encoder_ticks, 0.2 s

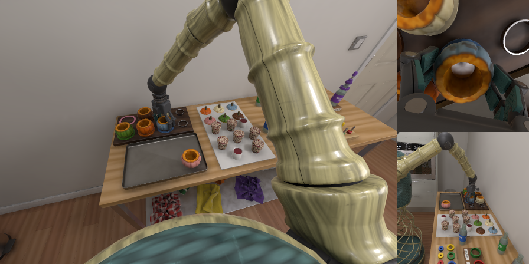R joints 128 4 27 93 -33 -44 87, 786 -20 57, 0 1 -100, -74 -68 -1, 86. Torso joints 650. Base. Head -16 45. Camera 128 -23 620, 67 -20 -71, -28 -96 0
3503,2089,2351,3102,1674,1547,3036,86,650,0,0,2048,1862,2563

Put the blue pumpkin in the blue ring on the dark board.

3501,2088,2350,3103,1674,1550,3036,83,650,0,0,2048,1862,2563
